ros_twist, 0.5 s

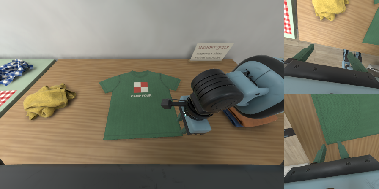R 346 -152 862, 1 0 -100, 100 5 1, 38. L 304 426 1057, 0 -1 -100, -1 -100 1, 110. Base. Head 0 52. Camera 214 0 1224, 62 0 -79, 0 -100 0

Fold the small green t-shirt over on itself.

right_twist: {linear: {x: 0.000, y: 0.000, z: 0.000}, angular: {x: 0.00, y: 0.00, z: 0.00}}
right_gripper: {position: 0.038}
left_twist: {linear: {x: 0.008, y: -0.015, z: -0.071}, angular: {x: -0.24, y: -0.02, z: -0.16}}
left_gripper: {position: 0.110}
cmd_vel: {linear: {x: 0.000, y: 0.000}, angular: {z: 0.000}}
head: {pan: 0.00, tilt: 0.00}
